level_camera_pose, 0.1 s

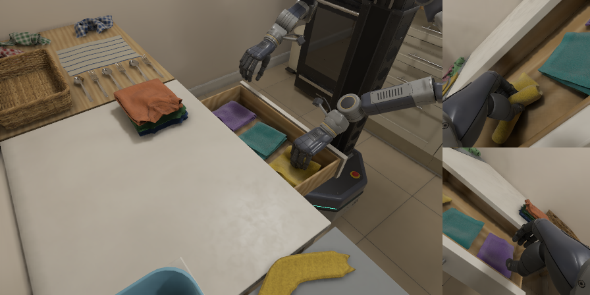R 120 587 950, -25 94 -23, -69 -34 -63, 38, tips 15 20 124, 21 73 125, 4 74 125, -12 74 121, -28 76 109. L 245 712 635, -19 98 -10, 87 21 44, 2, tips 16 -36 125, 21 -54 127, 1 -53 126, -12 -44 120, -27 -48 109. Base. Camera 1415, 0 71 70, 100 0 0
R530647487475594477431466437038t500500500i500500500m500500500r500500500l500500500 L561678409481598490587521544002t500500500i500500500m500500500r500500500l500500500 B500500500

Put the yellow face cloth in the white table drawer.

Ri500501500l500501500 L561678409481598490588521543000t506453472i497529485m504514493r500502499
